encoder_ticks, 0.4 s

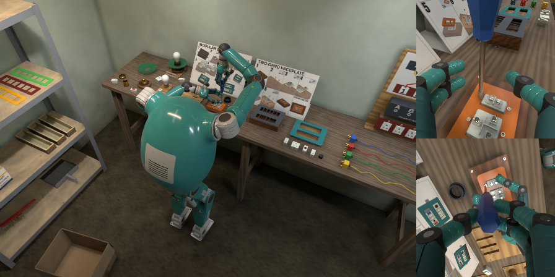R joints 110 30 -64 75 95 -102 -95, 501 25 1038, -1 1 -100, -97 26 2, 14, tips 0 -15 145, 12 17 146, -12 15 146. L joints 34 34 -17 113 75 -51 56, 492 31 914, 37 -87 -33, -92 -39 -1, 50, tips 0 34 145, 12 -33 147, -12 -33 147. Torso joints 450. Base. Camera -874 -666 2171, 59 34 -73, 50 -87 0
3303,2387,1319,2903,3129,893,970,14,0,-15,145,12,17,146,-12,15,146,2433,2439,1850,3331,2906,1468,2688,50,0,34,145,12,-33,147,-12,-33,147,450,0,0,2048

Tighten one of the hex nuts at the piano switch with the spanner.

3309,2402,1306,2919,3144,913,1575,0,0,-4,141,12,5,142,-12,10,144,2435,2440,1851,3333,2905,1467,2690,50,0,34,145,12,-33,146,-12,-34,147,450,0,0,2048
